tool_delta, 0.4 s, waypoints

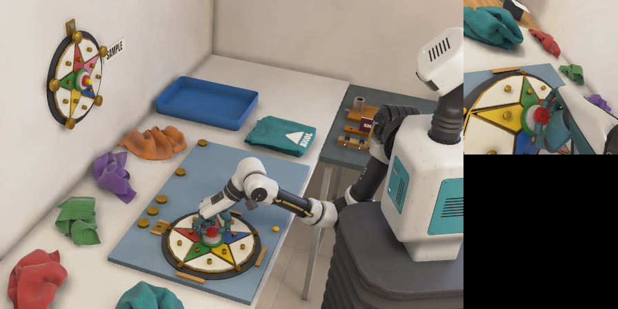R 2 1086 1215, 0 100 0, -98 0 -18, 17, tips 17 25 106, 17 69 108, 6 45 63, -10 42 56, -22 42 50. Base. Camera 1938, 3 55 83, 100 -5 0

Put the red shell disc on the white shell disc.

R500499508500499501485t500503499i501494498m500500500r500500500l501500500 B500500500
